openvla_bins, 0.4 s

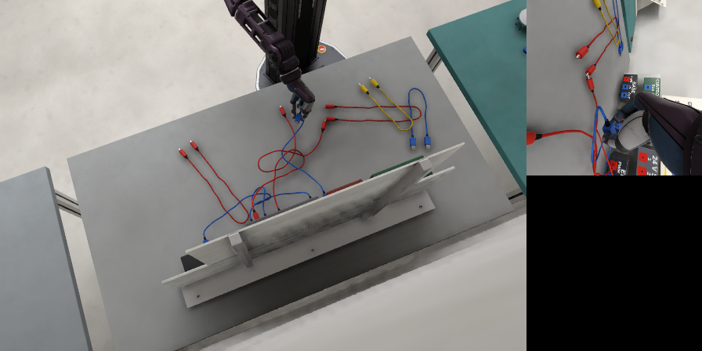R 111 -182 1231, -20 86 48, 95 29 -13, 5, tips 13 26 104, 13 50 105, 6 38 52, -8 36 47, -18 35 42. Base. Camera 2058, -2 -30 -95

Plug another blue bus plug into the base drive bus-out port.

129 128 128 128 128 128 0 128 128 128 128 128 128 128 128 128 128 128 128 128 128 128 128 126 129
